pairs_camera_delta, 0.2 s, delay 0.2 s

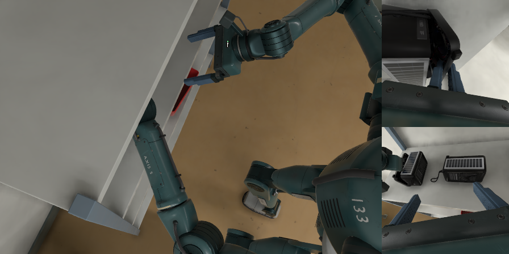R 2 -164 833, -86 11 50, 7 -94 33, 110. L -246 39 838, -66 35 67, -20 77 -60, 13. Camera 1805, 9 -32 -94

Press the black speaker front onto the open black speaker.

R: position x=-1 y=-1 z=+0 rotation rx=+0.0 ry=+0.1 rz=+0.0 | L: position x=-1 y=+2 z=+1 rotation rx=-1.3 ry=+0.2 rz=-0.8 grip=-12
